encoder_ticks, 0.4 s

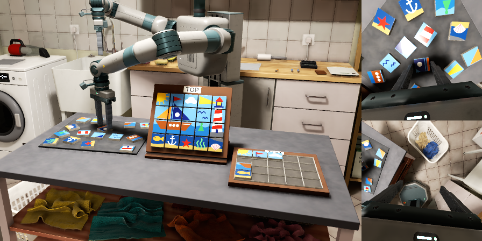R joints 115 53 -94 116 -69 98 -96, 509 -280 300, 0 0 -100, -35 -94 0, 128. L joints 97 26 -114 89 97 -69 76, 655 144 38, -1 0 -100, 27 -96 0, 60. Torso joints 671. Base. Camera 1128 1608 610, -48 -81 -35, -86 51 0
3360,2652,974,3363,1259,3159,956,128,3147,2347,746,3059,3151,1268,2912,60,671,0,0,2048

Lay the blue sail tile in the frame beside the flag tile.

3360,2652,974,3363,1259,3159,956,128,3136,2347,743,3056,3141,1277,2913,60,671,0,0,2048
